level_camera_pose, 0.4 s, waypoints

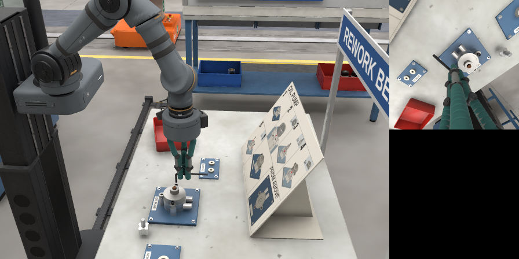R -35 696 900, 2 100 -1, -9 -1 -100, 10. Camera 794, 0 52 85, 100 1 0
R491674475502600499491499400010

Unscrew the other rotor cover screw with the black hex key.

R491676475501600498490498401000
